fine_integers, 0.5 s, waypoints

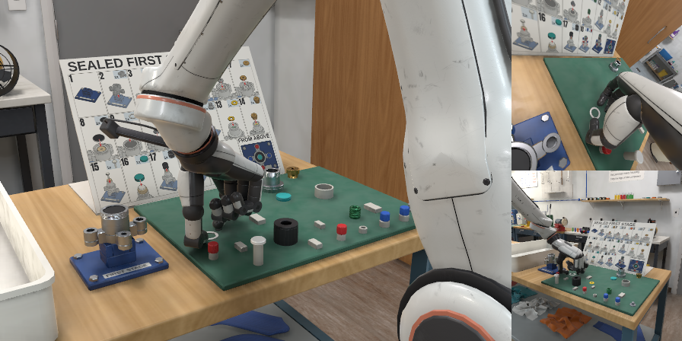R 606 -104 8, 1 0 -100, 49 -87 1, 20, tips 24 38 155, 24 96 156, 9 62 105, -14 57 94, -30 55 85. Base. Camera -97 340 406, 75 -57 -32, -61 -80 0
60582,-10431,794,30378,7864,163,1963,2368,3770,15454,2393,9570,15613,916,6157,10524,-1388,5699,9383,-3019,5532,8469,0,0,0

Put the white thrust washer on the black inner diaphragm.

60542,-10404,662,30381,8104,127,1063,2468,4270,15454,2473,8805,15607,915,6162,10541,-1401,5776,9372,-2985,5535,8472,-11,-21,1
